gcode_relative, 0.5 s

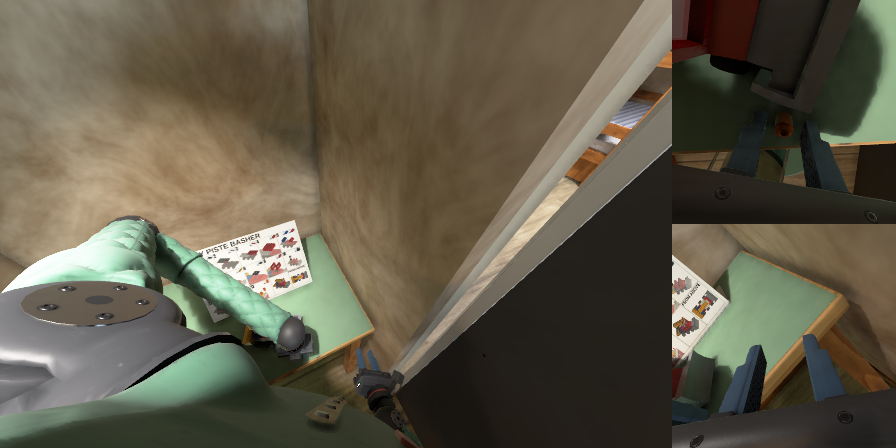R 368 43 74, 74 55 -39, 37 -81 -45, 35. L 284 256 23, 0 0 -100, 55 -84 0, 31. Base. Head 25 45. Camera 129 37 915, 64 30 -71, 42 -91 0

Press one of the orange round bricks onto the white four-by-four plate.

T2 G91 G1 X0.0 Y0.2 Z-3.3 A0.0 B0.0 C0.0 S0.4
